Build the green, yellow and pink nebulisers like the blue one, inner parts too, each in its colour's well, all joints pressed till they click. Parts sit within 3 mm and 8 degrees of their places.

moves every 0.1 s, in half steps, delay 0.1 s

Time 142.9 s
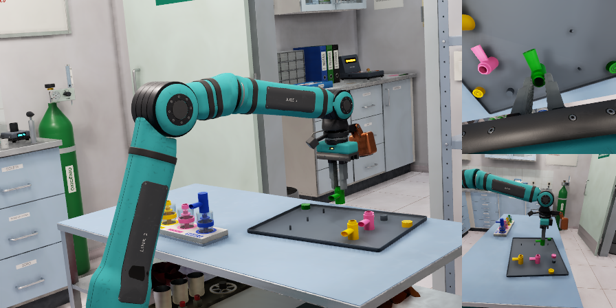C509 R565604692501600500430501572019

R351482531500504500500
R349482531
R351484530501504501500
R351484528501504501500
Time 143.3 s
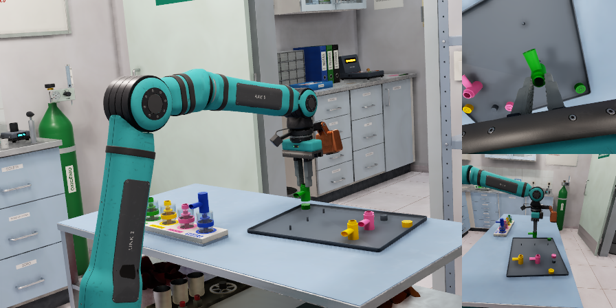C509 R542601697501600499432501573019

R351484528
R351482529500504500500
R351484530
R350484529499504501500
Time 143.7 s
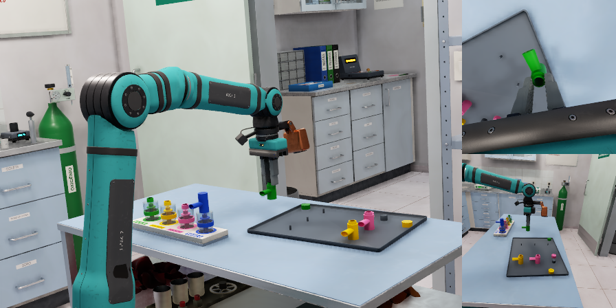C509 R518599702501600500433501575019

R352484529500504503500
R352484529
R352484530502504501500
R350482530
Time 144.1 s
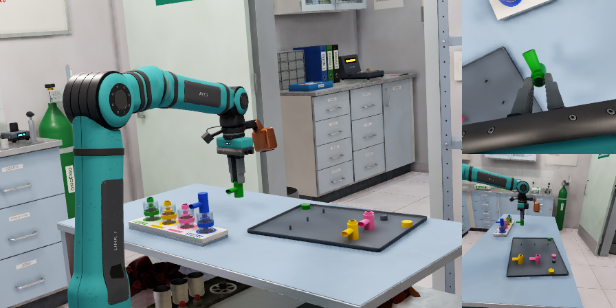C509 R495597707501600499435501576019

R352484529502504501500
R351484528
R352484530502504501500
R351484530
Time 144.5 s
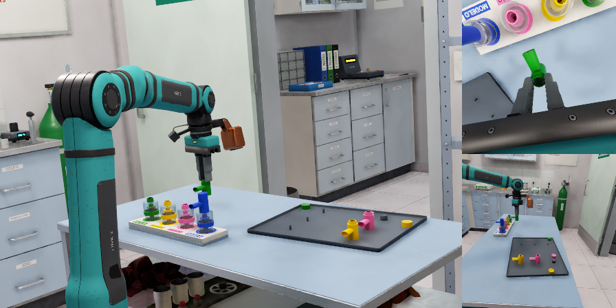C509 R471595712501600500436501577019

R352484529499504502500
R354486528
R361488526
R372492526502502501500
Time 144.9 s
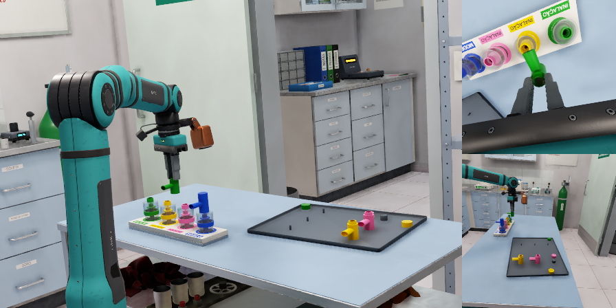C509 R448593717501600499438501578019

R400496520
R428500514
R459500506
hold
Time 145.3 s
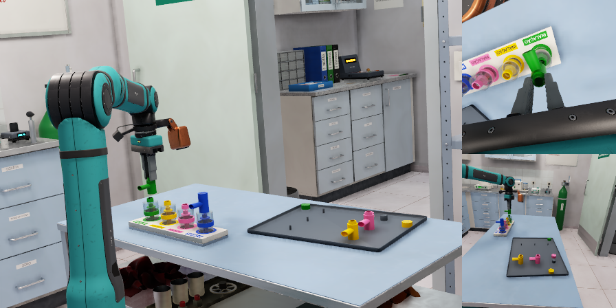C509 R432593720501600500438501579019

hold
R498498499
hold
hold
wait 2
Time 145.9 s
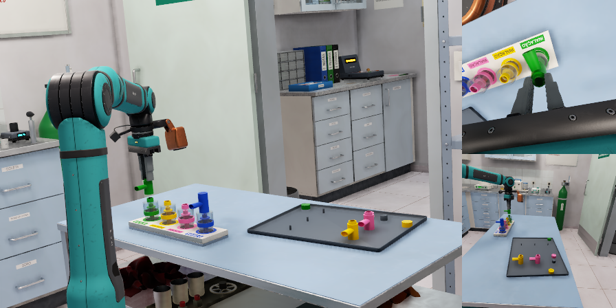C509 R431593721500600500438500579019

R504498495
hold
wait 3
R500506497
R500514497
